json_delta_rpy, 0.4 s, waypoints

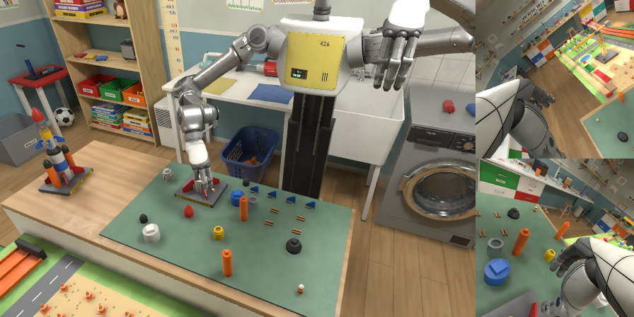R 623 -238 134, -2 6 -100, 81 59 2, 50, tips 13 18 134, 25 85 136, 7 82 135, -11 43 71. L 632 237 595, 0 0 -100, -100 0 0, 104, tips 9 10 133, 25 -112 135, 6 -113 135, -11 -113 131. Base. Camera 1328 197 830, -74 -32 -59, -39 92 -1

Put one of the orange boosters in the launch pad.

{"right": {"position": {"x": 7.9, "y": 74.6, "z": 9.0}, "rotation": {"roll": -1.9, "pitch": -0.7, "yaw": -3.4}, "grip": 0.40, "thumb": {"thumb_x": 0.3, "thumb_y": 4.0, "thumb_z": 0.0}, "index": {"index_x": 0.0, "index_y": -6.5, "index_z": -0.1}, "middle": {"middle_x": 0.0, "middle_y": -4.5, "middle_z": -0.5}, "ring": {"ring_x": 0.0, "ring_y": 0.0, "ring_z": 0.8}}, "left": {"position": {"x": -0.3, "y": 0.5, "z": 0.1}, "rotation": {"roll": -0.1, "pitch": -0.1, "yaw": 0.0}}, "base": {"forward": 0.1, "left": 0.0, "turn_left": 0.0}}
